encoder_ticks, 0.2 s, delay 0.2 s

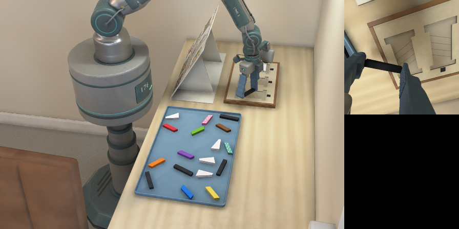R joints -20 52 99 -1 23 44, 579 199 845, 9 2 -100, 38 92 5, 78. Torso joints 263. Base. Camera 958 -1368 1992, -35 70 -63, 91 41 -5
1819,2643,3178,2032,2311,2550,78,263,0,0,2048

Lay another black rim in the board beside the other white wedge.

1717,2701,3032,2058,2400,2472,74,263,0,0,2048
